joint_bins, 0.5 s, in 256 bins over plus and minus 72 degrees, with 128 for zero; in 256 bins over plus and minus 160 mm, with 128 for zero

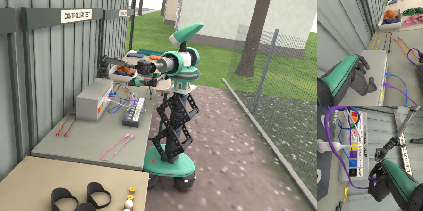R joints 49 7 -95 104 -39 -61 32, 384 220 966, 90 9 -42, 11 90 42, 1, tips 11 35 105, 18 57 109, 7 45 63, -10 43 56, -22 42 51. L joints 88 81 -87 82 123 -65 -31, 484 413 1040, -16 -26 -95, -87 50 1, 14, tips 17 -26 106, 17 -68 108, 6 -43 74, -10 -41 66, -21 -39 60. Torso joints 316. Base. Camera -731 2049 1646, 38 -85 -36, -88 -45 13

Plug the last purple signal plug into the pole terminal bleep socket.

118 112 144 110 132 111 154 0 127 130 126 128 126 127 128 128 127 128 128 127 128 128 128 128 128 128 128 128 128 128 39 128 128 128 128 128 128 128 128 128 128 128 128 128 128 128 128 128 128 128
